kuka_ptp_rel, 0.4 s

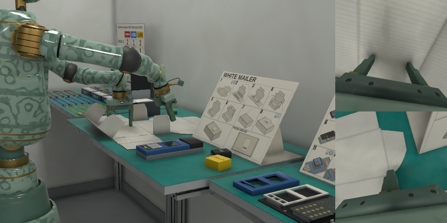R joints 86 18 -97 67 86 -75 81, 640 -120 64, 36 -2 -93, -5 -100 0, 0. L joints 62 18 -73 86 93 -112 6, 474 67 15, 0 1 -100, -100 6 0, 86. Torso joints 321. Base. Camera -182 -1698 450, 44 88 -20, 89 -45 0

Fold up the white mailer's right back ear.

R: PTP_REL {A1 2.95, A2 4.76, A3 -0.74, A4 12.78, A5 0.76, A6 -5.09, A7 9.02}
R: GRIP(0.1)
L: PTP_REL {A1 0.00, A2 0.03, A3 -0.02, A4 0.09, A5 0.01, A6 -0.02, A7 0.07}
L: GRIP(86.5)
